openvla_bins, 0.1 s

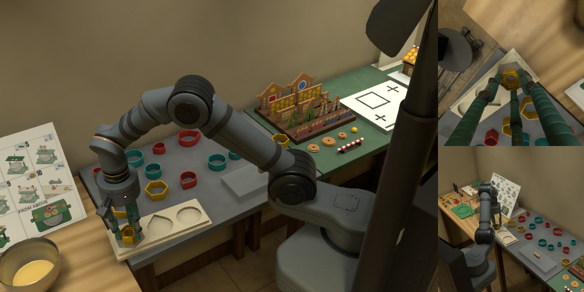R -244 230 1189, 3 80 60, -89 29 -35, 45. Base. Camera 944, -2 -79 -61

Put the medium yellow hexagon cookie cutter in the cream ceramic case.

128 129 129 128 128 128 84 128 128 128
